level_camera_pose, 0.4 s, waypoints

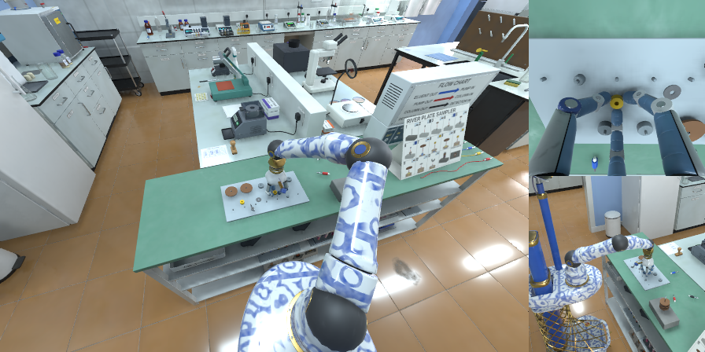R 49 709 551, 0 100 1, -97 0 24, 23, tips 0 -19 147, 17 10 147, -17 10 147. Base. Camera 733, 0 74 67, 100 0 0
R512677388500600501403500524023t500500500i500500500m500500500 B500500500

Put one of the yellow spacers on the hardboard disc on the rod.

R512678388500600501403500524001t500507500i494496500m506496499
